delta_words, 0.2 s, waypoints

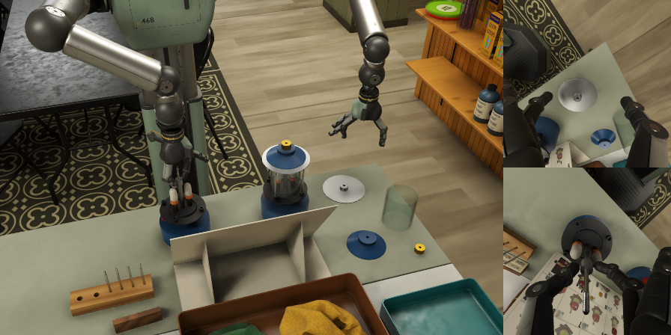R -223 934 1103, 0 100 0, 51 0 86, 22, tips 0 -21 145, 23 102 130, 0 19 146, -23 102 130. L 342 988 1360, 0 100 -1, 92 -1 -39, 106, tips 0 63 145, 23 -102 129, 0 -61 147, -23 -101 131. Base. Camera 1146, -1 63 78, 100 2 0

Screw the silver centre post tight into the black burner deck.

R up 1 away 1 ccw 30 open 1t500500500i500501500m500500500r500500500 L right 0 close 1t500500500i500500500m500500500r500497497 B500500500
